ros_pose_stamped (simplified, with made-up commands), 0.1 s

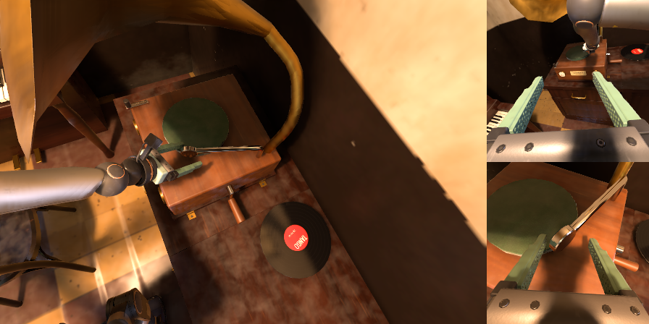R 411 -566 212, 23 -74 -63, -95 -31 1, 68. L 335 -6 481, 35 -89 -29, -93 -30 -18, 80. Camera 140 -521 819, 29 -27 -92, -44 -89 12
right_pose: {position: {x: 0.4114, y: -0.5660, z: 0.2122}, orientation: {x: 0.731, y: -0.531, z: 0.345, w: 0.254}}
right_gripper: {position: 0.0676}
left_pose: {position: {x: 0.3350, y: -0.0063, z: 0.4812}, orientation: {x: 0.616, y: -0.515, z: 0.522, w: 0.287}}
left_gripper: {position: 0.0800}

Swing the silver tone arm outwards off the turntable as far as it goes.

right_pose: {position: {x: 0.3972, y: -0.5691, z: 0.2152}, orientation: {x: 0.731, y: -0.531, z: 0.345, w: 0.254}}
right_gripper: {position: 0.0480}
left_pose: {position: {x: 0.3349, y: -0.0063, z: 0.4812}, orientation: {x: 0.616, y: -0.515, z: 0.522, w: 0.287}}
